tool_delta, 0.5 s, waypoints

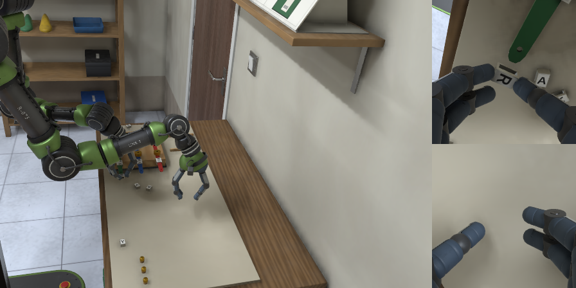R -9 830 1075, -7 98 -19, -100 -7 2, 35, tips 0 -27 146, 12 26 147, -12 25 147. L -254 884 1233, 6 98 -21, 82 7 57, 16, tips 0 17 146, 12 -17 146, -12 -15 146. Base. Camera 957, 5 51 86, 100 -10 0

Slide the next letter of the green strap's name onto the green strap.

R500500500500500500499t500500500i500500500m500500500 L521507500500500500485t500496499i500505498m500500500
